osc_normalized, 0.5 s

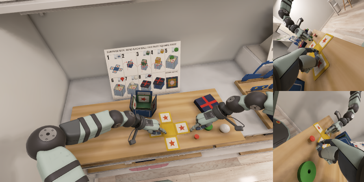R 411 -184 36, 0 2 -100, 2 100 2, 0, tips 28 65 80, 24 87 103, 5 33 53, -9 31 49. L 422 44 19, -1 -15 -99, 1 99 -15, 0, tips 28 -66 79, 25 -94 101, 4 -33 53, -8 -32 49. Base. Camera 165 133 715, 61 -4 -79, -12 -99 -5

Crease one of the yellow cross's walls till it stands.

[0.001, 0.075, 0.104, 0.250, -0.003, -0.002, 1.00, 0.000, 0.000, 0.000, 0.005, 0.021, -0.005, 0.000, 0.000, 0.000, 0.000, 0.000, 0.000, -0.001, -0.003, 0.001, 0.000, 0.000, 0.000, 1.00, 0.000, 0.000, 0.000, -0.007, 0.019, 0.003, 0.000, 0.000, 0.000, 0.000, 0.000, 0.000, 0.000, 0.000, 0.000]
